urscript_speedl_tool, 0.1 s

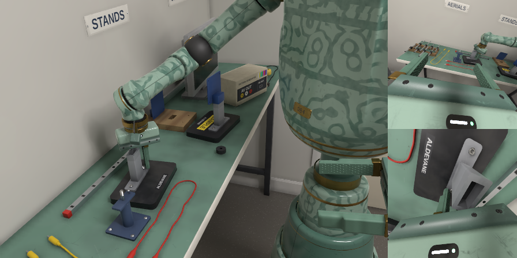R -183 532 797, 0 100 0, -93 0 -36, 14. L 167 310 375, -94 12 32, 32 2 95, 110. Base. Camera 567, -3 47 88, 100 7 0

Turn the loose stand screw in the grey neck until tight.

speedl(in_tool([0.003, -0.004, 0.000, 0.01, 0.00, 1.85]), a=5) # right
rq_move(251) # right
speedl(in_tool([0.000, 0.000, 0.000, 0.00, 0.00, 0.00]), a=5) # left
rq_move(0) # left
set_base([0.000, 0.000, 0.00])
